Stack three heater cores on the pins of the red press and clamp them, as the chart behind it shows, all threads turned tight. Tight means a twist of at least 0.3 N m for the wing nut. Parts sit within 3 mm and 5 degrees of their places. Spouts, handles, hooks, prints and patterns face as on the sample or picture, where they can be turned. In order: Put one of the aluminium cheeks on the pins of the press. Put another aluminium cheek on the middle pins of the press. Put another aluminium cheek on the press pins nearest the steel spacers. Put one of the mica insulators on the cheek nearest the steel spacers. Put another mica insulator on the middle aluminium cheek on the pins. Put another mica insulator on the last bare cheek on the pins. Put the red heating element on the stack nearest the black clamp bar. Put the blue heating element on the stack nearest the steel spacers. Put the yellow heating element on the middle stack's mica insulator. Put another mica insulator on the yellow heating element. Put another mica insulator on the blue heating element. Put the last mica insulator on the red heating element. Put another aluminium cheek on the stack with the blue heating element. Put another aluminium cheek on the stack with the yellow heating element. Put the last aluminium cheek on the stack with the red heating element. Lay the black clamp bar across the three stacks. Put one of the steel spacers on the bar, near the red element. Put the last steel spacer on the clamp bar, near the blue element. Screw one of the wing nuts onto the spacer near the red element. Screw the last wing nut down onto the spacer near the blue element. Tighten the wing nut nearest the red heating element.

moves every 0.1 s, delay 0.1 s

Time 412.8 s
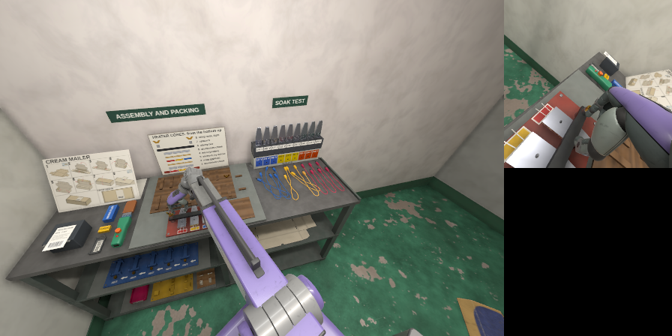C538 R409679392500600500404501472021t515519622i516574622m507536587r492531578l482532570e448627382

R497499491499491500500
R496499493499492500500i500503500
R494499494500492500500
R493500495500492500500i500504501
R492500496500491500500i499504501
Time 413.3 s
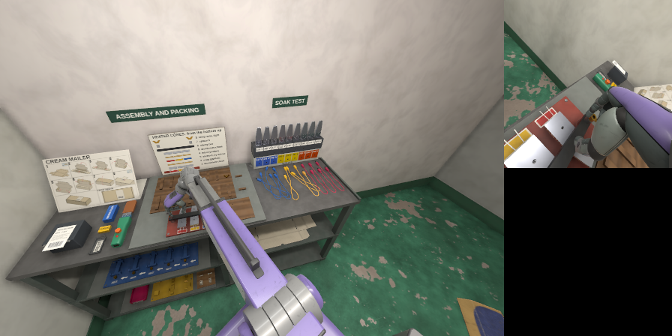C538 R407679388500600500409500458021t515519622i516574622m507536587r492531578l482532570e445627382

R492499498500491501500
R491499501500492501500i499505501
R492499503500492500500
R492499505500492500500
R493499507500491500500
